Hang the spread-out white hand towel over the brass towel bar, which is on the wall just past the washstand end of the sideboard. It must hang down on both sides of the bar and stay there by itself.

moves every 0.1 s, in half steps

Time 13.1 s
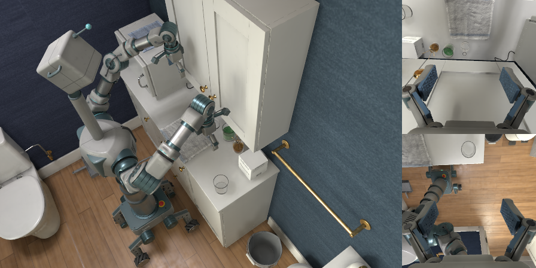C556 R485766422500600499554499416096e431744371 L449760516500600500446500584096e379745523

R496496501 L496498501
B497504500
B490515500
B481528500
B474539499
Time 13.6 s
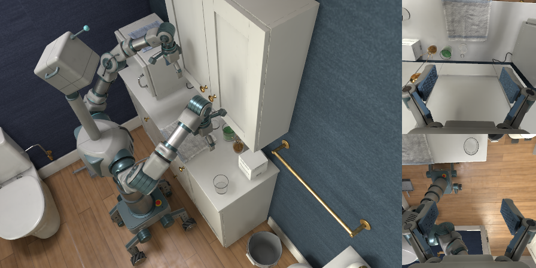C556 R479767424499600500554501416096e425744374 L443761517499600501446498584096e372745526

R472486516 L470494516 B471544499
B472543500
B477535500
B484522500
hold
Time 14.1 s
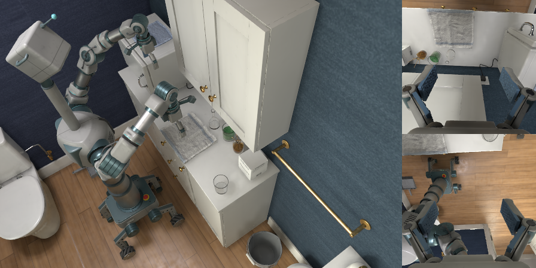C556 R452764438501600498554498416096e403744384 L417760532501600499446501584096e350745536

hold
hold
hold
hold
hold
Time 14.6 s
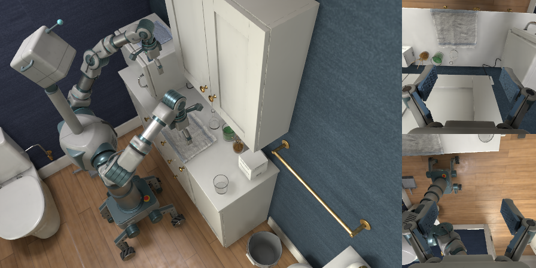C556 R459767431500600500554500416096e404744382 L423760525499600501446499584096e352745533

hold
hold
hold
hold
R496542508501516502460e524522484 L497542492500484500460 B500500500
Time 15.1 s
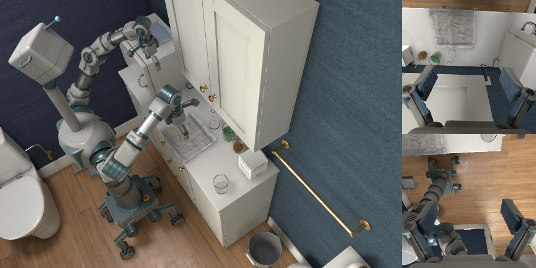C556 R456766435500600499553499415096e403744384 L421761529500600500445500583096e351745535

R494584525501532504460e541538471 L496586493498468501460
R492600539501538504460e535534480 L491606499496462501460
R489596544501538504467e520520491 L491604505494462500467
R487596542501538504500 L489604504494462500500e486514551
R486596540501538504500e525518500 L488602502496462499500e496522556
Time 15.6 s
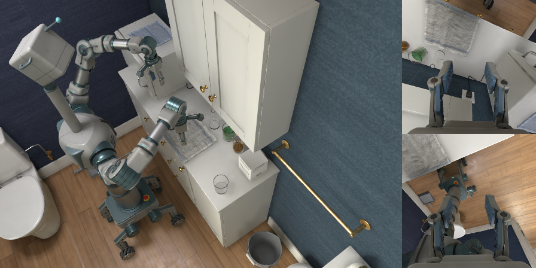C556 R454794445497600500521501402052e409750379 L419790528499600497419501559052e342744547

R486598540501540504500e534524501 L490602501496462499500e502526550
R490600539503540503500e532520508 L492602501496462499500e503520533
R490600539503538503500e528514516 L493602498496462499500e504516520
R489598537501538502500e540522518 L491602499496462501500e513522525
R490598539501538502500e542522524 L490602501496462501500e518530530
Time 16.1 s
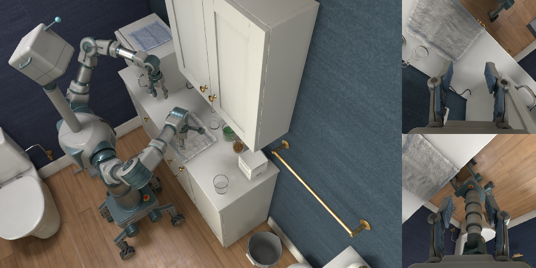C556 R451821455494600502486502401052e418755382 L418818528500600494404502527052e342749557

R491598541503538503500e542526526 L492602501496462499500
R490598539503540503500e544528530 L492604501496462499500e522532522
R490598539503540501500e549534532 L492602501496462499500e527540529
R490598539503538501500e551538538 L492602501496462499500e530550534
R490600539501538504500e553546539 L492602501498462501500e532556533
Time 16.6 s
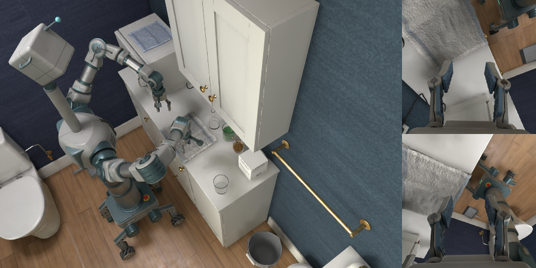C556 R449848466492600506452502412052e429762390 L416847528503600491400502492052e347758564

R492600539503538503500e552552542 L492602501498462501500e533558529
R492600539503538501500e547550545 L492602501496462499500e531564530
R492598539503540501500e544552551 L492602501496462499500e528574535
R490598539503540501500e542554556 L490604501496462499500e527584537
R491598541503538501500e536548564 L490604501496462499500e526588533
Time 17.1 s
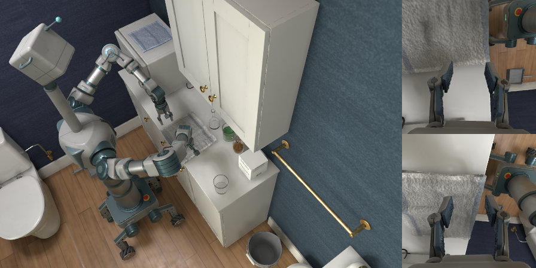C556 R447876476492599510424500435052e442775403 L415876528506599489409500458052e355776573

R491592537503536501500e532546563 L492596501497464499500e522580522
R495558523503522501500e519536538 L494558502499476498500e515550512
R498518507502508499500e509518514
hold
R497496499 L495496497500500500500
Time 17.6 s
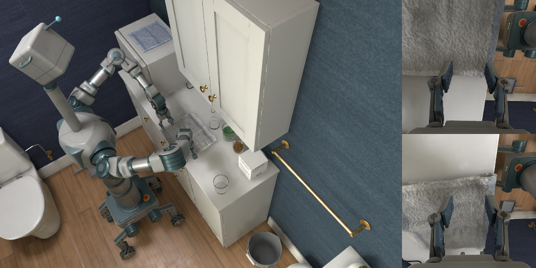C556 R446886480492599512416500446052e446781410 L414886528508599489416501446052e358786576

R496502501 L496502499
R496514501 L496512501
R492524503 L494524500
R492528501 L491528497
R492526501 L491524499
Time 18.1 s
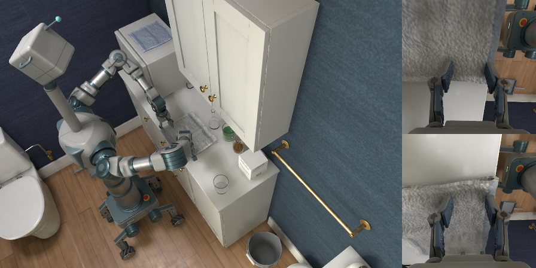C556 R445892480492599512416500446052e447783413 L414892528507599489416500446052e360789576

R494516500499498498500 L493516498
R496506501 L496508499
R496502501 L498504501
R496502501
R498502501
